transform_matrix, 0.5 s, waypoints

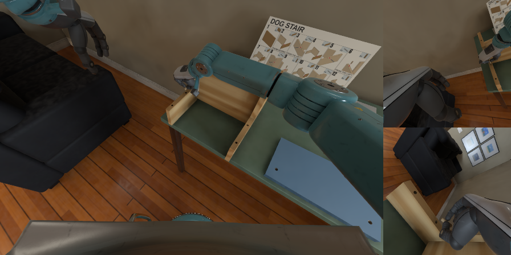R 634 29 923, 27 -14 -95, 55 84 3, 0, tips 17 37 106, 19 56 107, 7 44 67. L 494 244 1138, -1 0 -100, -100 -1 1, 59, tips 16 -9 124, 21 -83 125, 4 -83 125. Base. Camera 133 1 1369, 56 1 -83, 2 -100 0
right matrix: -0.793 0.548 0.266 0.634 0.532 0.836 -0.136 0.029 -0.296 0.034 -0.954 0.923; gripper: 0.000; thumb: 0.017 0.037 0.106; index: 0.019 0.056 0.107; middle: 0.007 0.044 0.067
left matrix: 0.007 -1.000 -0.014 0.494 -1.000 -0.007 0.004 0.244 -0.004 0.014 -1.000 1.138; gripper: 0.059; thumb: 0.016 -0.009 0.124; index: 0.021 -0.083 0.125; middle: 0.004 -0.083 0.125
base: 0.000 0.000 0.000

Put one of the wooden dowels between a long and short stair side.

right matrix: -0.817 0.571 0.079 0.554 0.570 0.821 -0.044 -0.030 -0.090 0.009 -0.996 0.932; thumb: 0.018 0.039 0.105; index: 0.019 0.054 0.106
left matrix: 0.007 -1.000 -0.014 0.494 -1.000 -0.007 0.004 0.244 -0.004 0.014 -1.000 1.137; thumb: 0.015 -0.009 0.124
